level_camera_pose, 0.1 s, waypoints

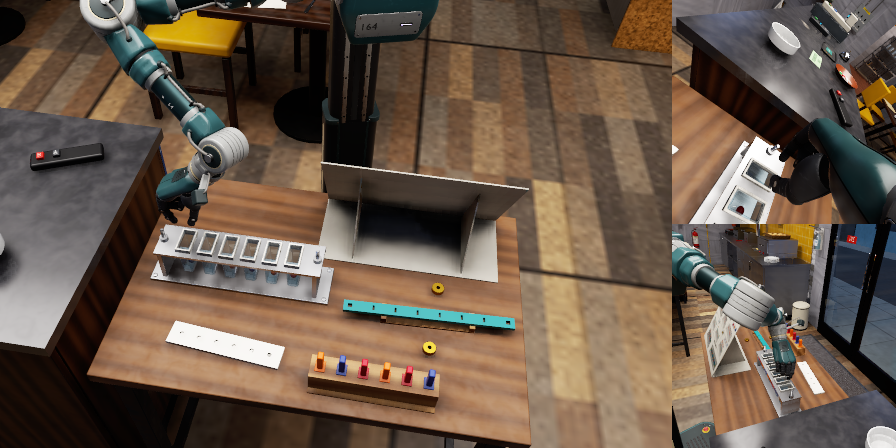R -284 935 819, 0 100 0, -99 0 14, 9, tips 15 29 125, 15 65 126, 7 42 72, -10 40 65, -21 39 59. Base. Camera 1099, 3 75 66, 100 -4 0
R429734455500600500401500514009t500500500i500500500m500500500r500500500l500500500 B500500500

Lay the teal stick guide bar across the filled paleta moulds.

R429733456500600500401500514009t500499499m500501501r500501500 B458510509
